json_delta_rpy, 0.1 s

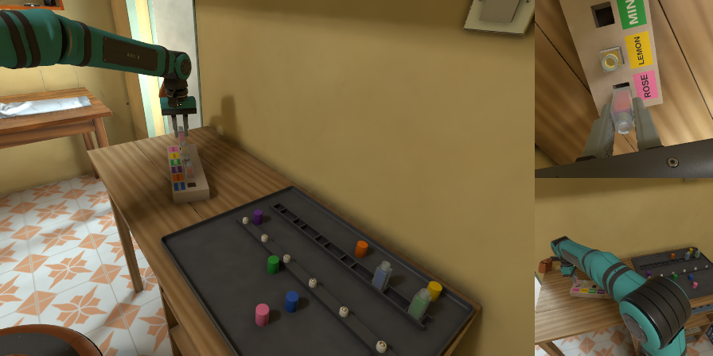R 748 294 866, 0 0 -100, -91 41 0, 21. Camera 289 -605 1278, 60 61 -51, 73 -68 5

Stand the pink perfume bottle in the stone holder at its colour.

{"arm": {"position": {"x": 0.2, "y": -1.0, "z": 0.0}, "grip": 0.15}}
